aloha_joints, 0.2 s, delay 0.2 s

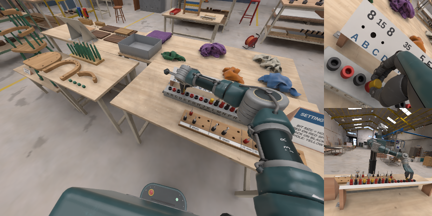R joints 81 13 -97 65 48 -67 79, 705 -2 85, 1 -1 -100, 97 -26 1, 11, tips 15 32 124, 23 57 125, 7 60 124, -10 43 56, -22 41 51. Torso joints 739. Base. Camera 124 14 613, 60 13 -79, 22 -98 0
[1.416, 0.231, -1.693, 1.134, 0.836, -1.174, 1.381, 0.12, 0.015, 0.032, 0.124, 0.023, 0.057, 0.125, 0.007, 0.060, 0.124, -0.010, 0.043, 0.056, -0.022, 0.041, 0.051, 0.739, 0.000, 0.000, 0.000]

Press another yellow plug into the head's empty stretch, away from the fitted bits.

[1.389, 0.220, -1.701, 1.102, 0.828, -1.151, 1.377, 0.00, 0.019, 0.062, 0.111, 0.020, 0.042, 0.118, 0.006, 0.046, 0.118, -0.010, 0.043, 0.055, -0.021, 0.041, 0.052, 0.738, 0.000, 0.000, 0.000]
